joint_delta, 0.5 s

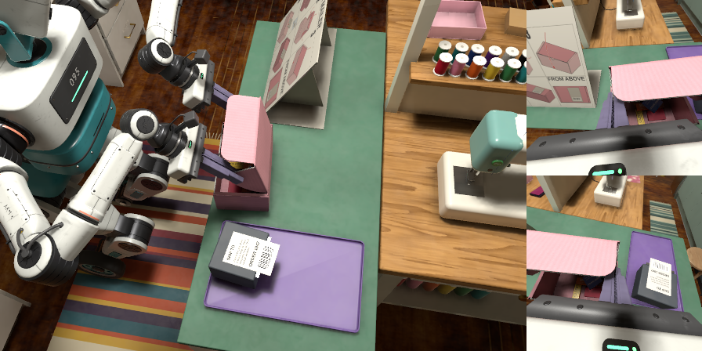R joints 97 43 -78 114 -119 84 66, 570 -151 155, 69 6 -72, 9 -100 -1, 2. L joints 119 16 -102 104 -108 84 99, 547 39 157, 69 10 -72, 15 -99 1, 2. Torso joints 216. Base. Camera 737 -615 1016, -11 48 -87, 98 18 -2

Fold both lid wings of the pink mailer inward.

R398574440686179455662498 L485441405645281578735498 B500500500
